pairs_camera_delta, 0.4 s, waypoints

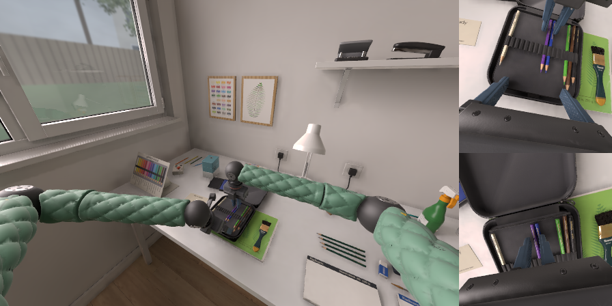R 34 258 811, 5 86 51, 85 23 -47, 17. L -47 315 704, 29 54 79, 86 22 -47, 104. Base. Camera 639, 0 -90 -43

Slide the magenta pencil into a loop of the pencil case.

R: position x=-1 y=-12 z=-6 rotation rx=+0.0 ry=-0.5 rz=-0.4 grip=-1 | L: position x=+0 y=+9 z=+6 rotation rx=-0.5 ry=-0.6 rz=+0.2 | base forward=+0 left=+0 turn_left=+0.0
